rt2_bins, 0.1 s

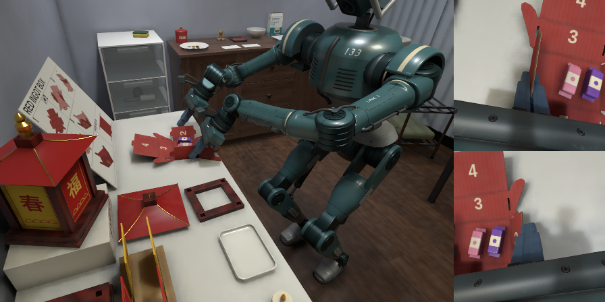R 544 -256 46, 60 -12 -79, -20 -98 -1, 0. L 574 -98 18, 62 -21 -75, -33 -94 -1, 1. Base. Camera 878 605 534, -44 -71 -55, -86 51 2

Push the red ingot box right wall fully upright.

0 129 132 127 128 128 142 254 128 128 128 128 128 128 255 128 128 128
